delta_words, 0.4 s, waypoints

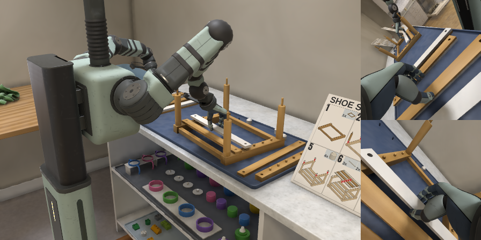R 127 573 1329, -4 100 4, 85 1 52, 25, tips 12 20 104, 18 58 105, 3 58 105, -11 58 102. L -140 567 1774, -3 100 -3, -59 1 81, 41, tips 13 -12 104, 18 -66 105, 3 -66 105, -11 -67 102. Base. Camera 634, -1 38 93, 100 2 0

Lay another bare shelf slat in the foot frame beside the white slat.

R left 1 down 6 close 15t500518495i500491498m500496499r500497499 L right 0 close 1t500500500i500500500m500500500r500500500 B500500500
